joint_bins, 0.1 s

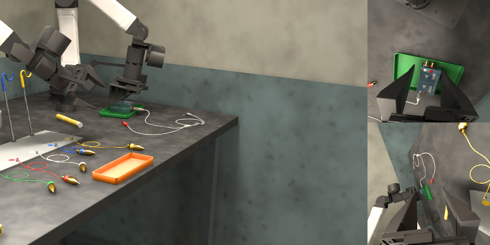R joints 53 2 130 -7 72 -108, 332 77 122, 23 81 -54, -5 -54 -84, 62. L joints -28 -4 130 62 90 -15, 194 384 35, -13 -6 -99, -21 98 -3, 63. Camera 1088 -1066 413, -39 89 -25, 91 41 6

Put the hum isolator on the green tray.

128 128 128 128 128 128 210 128 123 114 142 128 128 214
